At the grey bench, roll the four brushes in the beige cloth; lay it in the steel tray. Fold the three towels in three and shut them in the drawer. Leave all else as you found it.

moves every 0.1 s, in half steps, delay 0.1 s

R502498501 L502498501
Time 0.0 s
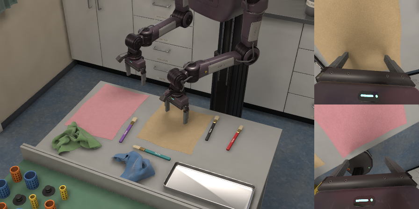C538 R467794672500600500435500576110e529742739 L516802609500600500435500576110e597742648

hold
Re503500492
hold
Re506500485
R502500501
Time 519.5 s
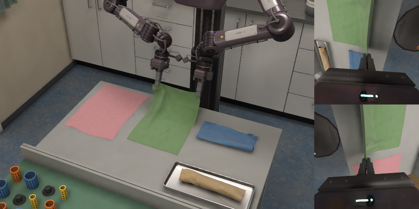C538 R494780638484593466461463416002e444711716 L541780616484593466539537584002e615686604

hold
hold
hold
R494500485505498497500 L494500485506500499500
R487502468510498494500 L488502470511500496500
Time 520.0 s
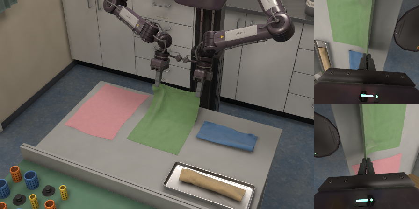C538 R494780637484593466461463416002e444711716 L540780616485593467539537584002e615686604

R484508463515500494500 L486504462515500494500
R484508463515502494500 L484506463515500494500
R486508467515502494500 L485508465512500493500
R485508469513500495500 L487508468512500493500
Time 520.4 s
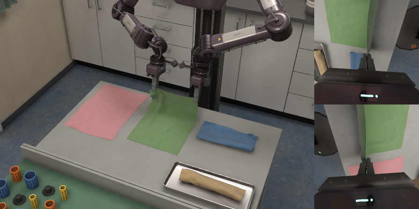C538 R490781629489597476459474413002e454719711 L537781607488597477540526588002e612685603

R486512471513500495500 L488512470515500494500
R486514471512500493500 L486514471515500494500
R488518470512500493500 L487518473512502493500
R489522472515500494500 L487522473512500493500
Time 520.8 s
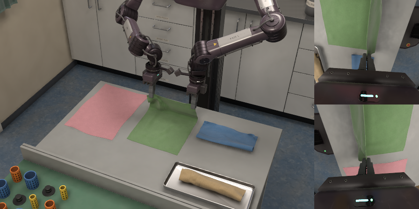C538 R487784622494599486458485410002e459720701 L534784600493599487542515590002e607685602

R488524475515500494500 L489524472513500495500
R488526475512500493500 L488526475513500495500
R488526475510500494500 L488526475513500495500
R488524475511500496500 L489526476512500493500
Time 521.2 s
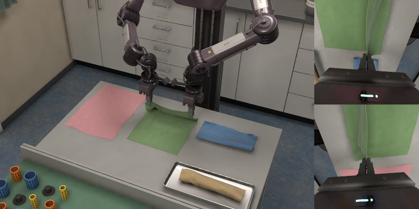C538 R485790616499600497458497409002e462718691 L531790594498600497542504591002e600687602

R489526476511500496500 L489526476510500494500
R489528476510500494500 L489528476510500494500
R489528476510500494500 L492530477510500494500
R492528477509500495500 L491530480509500495500
